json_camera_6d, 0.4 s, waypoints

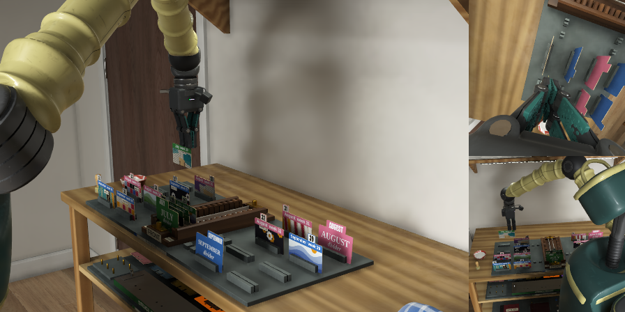R -126 -41 1775, 2 97 24, -82 15 -55, 0. Camera 541, -2 -97 -24
{"arm": {"position": [-0.126, -0.041, 1.775], "rotation": [0.566, 0.184, -0.804, -0.824, 0.152, -0.545], "gripper": 0.000}}

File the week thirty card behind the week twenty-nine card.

{"arm": {"position": [-0.107, -0.020, 1.633], "rotation": [0.565, 0.133, -0.814, -0.823, 0.147, -0.548], "gripper": 0.000}}
